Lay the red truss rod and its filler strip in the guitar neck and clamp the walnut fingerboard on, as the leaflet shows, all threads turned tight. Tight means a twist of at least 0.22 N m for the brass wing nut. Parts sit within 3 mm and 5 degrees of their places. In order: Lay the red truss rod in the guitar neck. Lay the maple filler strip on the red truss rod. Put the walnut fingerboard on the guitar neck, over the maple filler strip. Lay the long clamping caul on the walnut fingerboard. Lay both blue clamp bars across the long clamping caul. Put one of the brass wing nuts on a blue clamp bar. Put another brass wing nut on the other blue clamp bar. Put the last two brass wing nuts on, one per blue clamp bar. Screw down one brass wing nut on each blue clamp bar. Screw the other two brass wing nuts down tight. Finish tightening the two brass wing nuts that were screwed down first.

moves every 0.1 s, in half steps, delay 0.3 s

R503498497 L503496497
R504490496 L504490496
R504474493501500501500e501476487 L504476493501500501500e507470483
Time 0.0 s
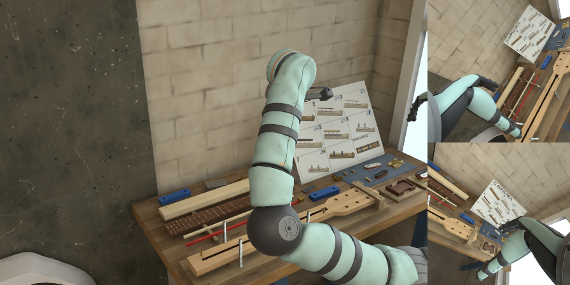C527 R625609469500600500481500598081t513490603i518589604m503590605e704579450 L529602448500600500519500402081t513510603i518411604m503410605e518610375

R504458493e503454479 L505458491e515442468
R505446491e501446477 L505444488e522424463
R504448493e499452483 L505446491e528420466
R503454500e498456487 L504452498e527424470
R502460504e499458489 L502460504e521432476
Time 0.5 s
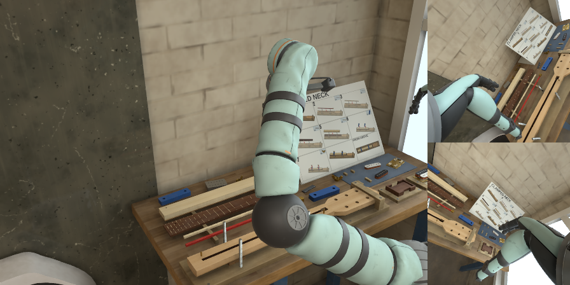C527 R625601468499600501480499598081t513490603i518589604m503590605e704571446 L529594447500600501519501402081t513510603i518411604m503410605e521598370

R502462504500500500500e499458489 L500460506e520436480
R502460504e499458489 L500460503e522436482
R503466503e498462493 L501466501e518440483
R503478500500500500500e500466497 L503478500e509450487
R501494501 L503492503500500500500e505472494
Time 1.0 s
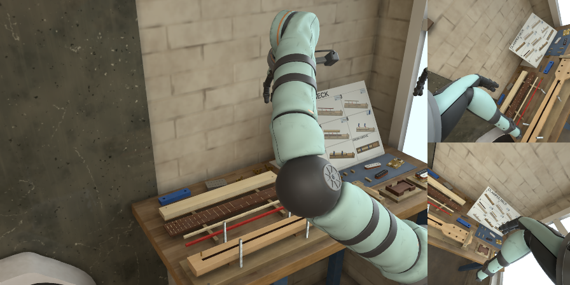C527 R625590468500600500480500598081t513490603i518589604m503590605e704561442 L529583447500600500519500402081t513510603i518411604m503410605e527582364

hold
hold
hold
hold
R505494494 B500501501
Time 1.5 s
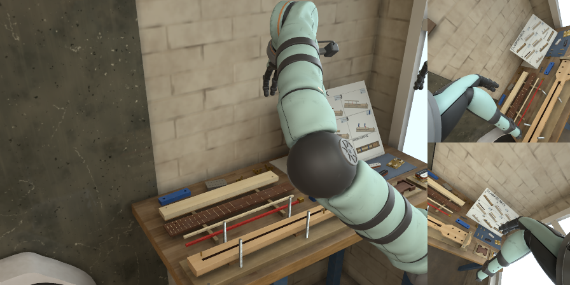C527 R625588469500600500480500598081t513490603i518589604m503590605e704554442 L529580448500600500519500402081t513510603i518411604m503410605e530571361

L504494493 B501509506
B502521513
B503533521
B504543529
B505552535
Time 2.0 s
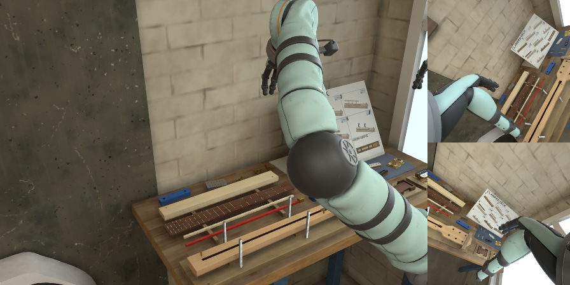C527 R622587469499600500479500598081t513490603i518589604m503590605e698554442 L526579445499600500521500402081t513510603i518411604m503410605e526572358

B505558538
R502494496500500500500 B505562540
R506494495 B505561540
B505558538
B504553535
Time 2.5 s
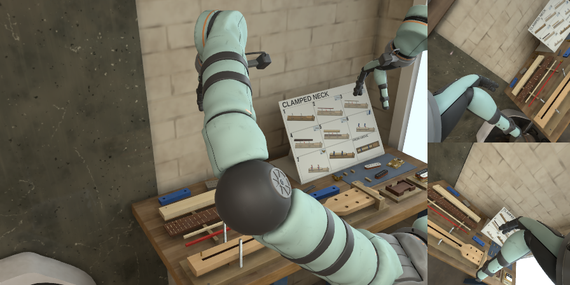C527 R576587460500600500466500594081t513490603i518589604m503590605e659554444 L485580424500600500534500406081t513510603i518411604m503410605e499572338

B504545530
B503535523
B502523515
B501511507
hold
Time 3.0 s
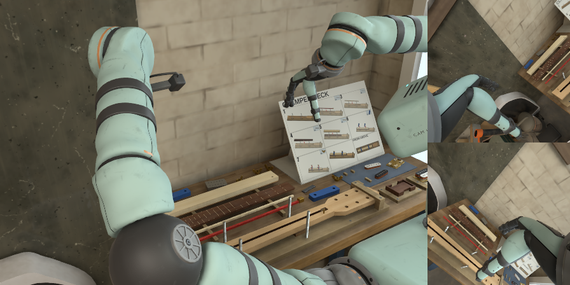C527 R538587446500600500454500589081t513490603i518589604m503590605e624554442 L452580399500600500546500411081t513510603i518411604m503410605e478571316

hold
hold
hold
hold
hold
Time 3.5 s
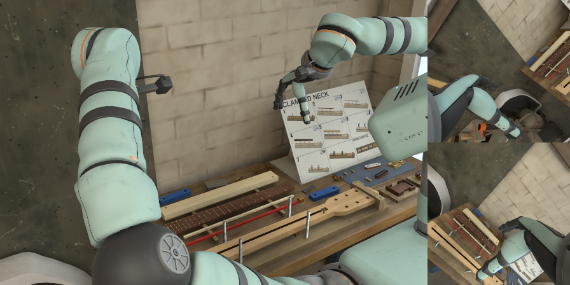C527 R537587446499600500453500588081t513490603i518589604m503590605e620554441 L451579398499600500547500412081t513510603i518411604m503410605e476571314

hold
hold
hold
E499500
E486506
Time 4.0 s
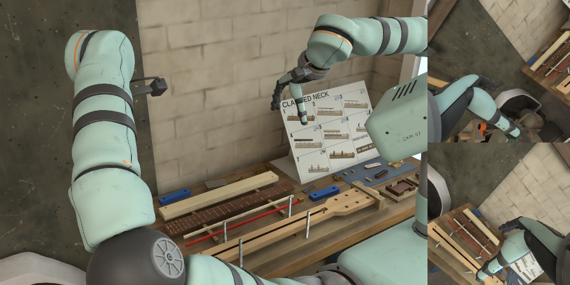C527 R535587445500600500453500588081t513490603i518589604m503590605e620554441 L450580397500600500547500412081t513510603i518411604m503410605e476571314

E459519
E426534
E400546
E390550
E400545
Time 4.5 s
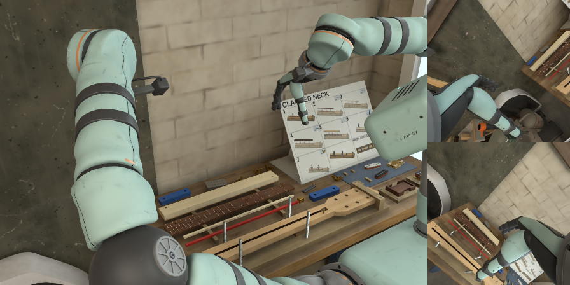C527 R535587445500600500453500588081t513490603i518589604m503590605e619554441 L450580397500600500547500412081t513510603i518411604m503410605e476572314

E428532
hold
hold
hold
hold
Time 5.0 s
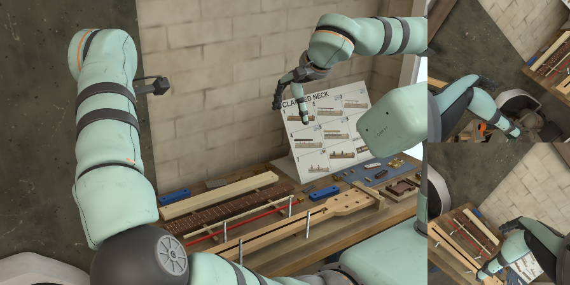C527 R536587445500600500453500588081t513490603i518589604m503590605e619554441 L450580397500600500547500412081t513510603i518411604m503410605e476572314

hold
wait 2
R503498499
R498502495495500502500
R492506488488500508500e499506508
R484510481479500515500e501510513
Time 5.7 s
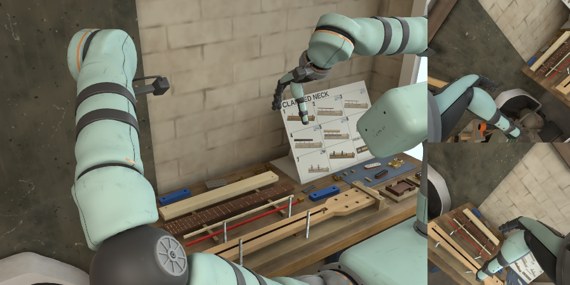C527 R535587445500600500453500588081t513490603i518589604m503590605e619554441 L450580397500600500547500412081t513510603i518411604m503410605e476572314

R477514471468500521500e501516520
R470516462457502526500e500520526
R463512453444506531500e500526530
R461502443430512534500e503530534
R460488438416518537500e504536538
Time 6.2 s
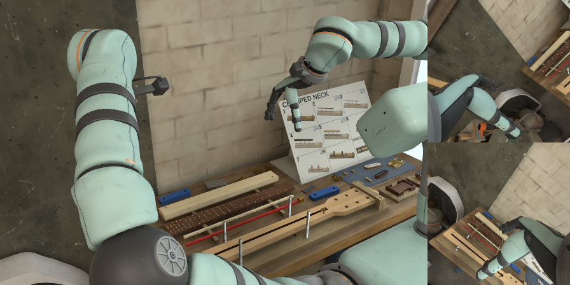C527 R529591438485596475453515587081t513490603i518589604m503590605e619557445 L450580397500600500547500412081t513510603i518411604m503410605e476572314

R460470438401524537500e507542542
R463448448386530535500e508548544
R468424467373536530500e510552545
R473406498358540524500e510554543
R479400537345544519500e515560543
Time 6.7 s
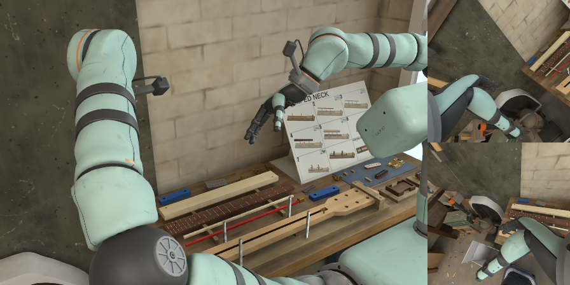C527 R515584420449537422455565561081t513490603i518589604m503590605e620567455 L450580397500600500547500412081t513510603i518411604m503410605e476572314

R489406580335544512500e516564541
R499424623326542507500
R509456657323542505500
R522498678321542504500
R537544684322540507500
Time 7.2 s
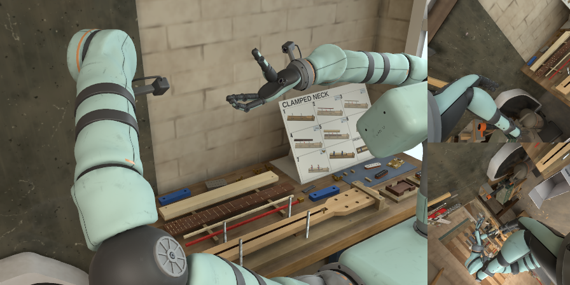C527 R509557437424437481449575458081t513490603i518589604m503590605e625582465 L450580397500600500547500412081t513510603i518411604m503410605e476572314

R551588676328542509500e529570525
R562622655334546510500
R572644625345550510500
R582656594359554507500
R588656560373556504500e528552505
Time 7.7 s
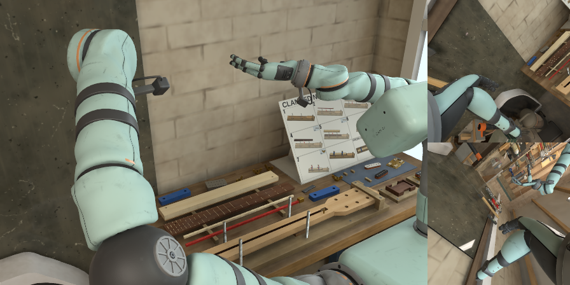C527 R518571484440490579425473440081t513490603i518589604m503590605e631596471 L450580397500600500547500412081t513510603i518411604m503410605e476572314

R590646533389558502500e527548502
R590634513404556497500e526540500
R586616496419552493500e522536498
R581596488433548490500e520532498
R572576482446542489500e519528497
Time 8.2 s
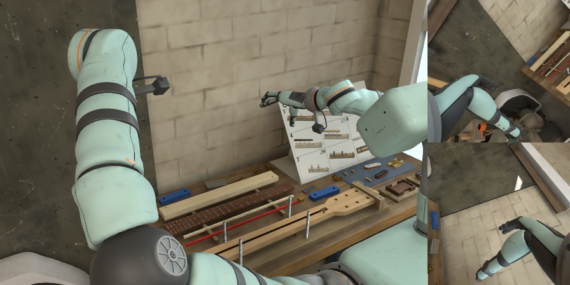C527 R544619503479585548424455548081t513490603i518589604m503590605e642613473 L450580397500600500547500412081t513510603i518411604m503410605e476572314

R560560481459536490500e514522497
R548544483468528489500e510516497
R538530485477520493500e505512498
R525516491487512495500e503508499
R513506495493506497500
